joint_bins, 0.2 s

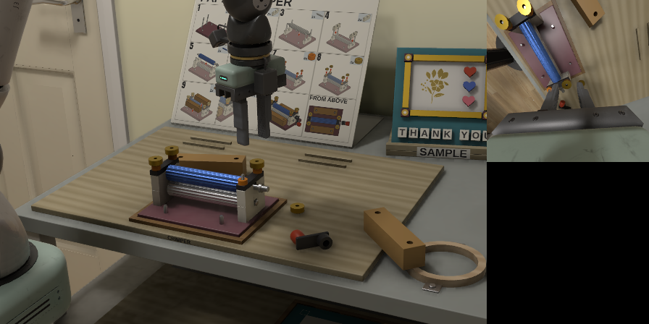R joints 44 18 14 111 -5 52 83, 428 -243 152, 0 0 -100, 94 -35 0, 35. Torso joints 470. Camera -659 -831 611, 81 45 -38, 47 -88 -5

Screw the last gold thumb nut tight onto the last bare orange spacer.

137 149 130 109 121 127 82 81 128
